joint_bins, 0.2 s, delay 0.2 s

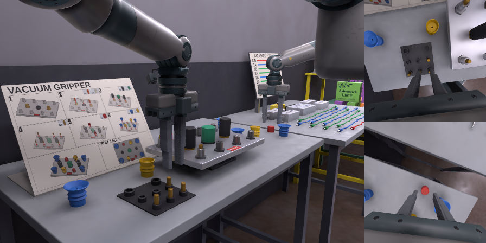R joints 69 72 -92 107 -104 70 -65, 490 -472 55, 0 0 -100, -98 -21 0, 52. L joints 84 65 -115 141 64 -73 81, 363 304 93, 0 0 -100, 1 -100 0, 30. Torso joints 821. Base. Camera -118 797 340, 66 -72 -21, -74 -68 0

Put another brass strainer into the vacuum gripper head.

128 128 128 128 128 128 128 104 124 128 127 126 124 131 128 60 128 128 128 128
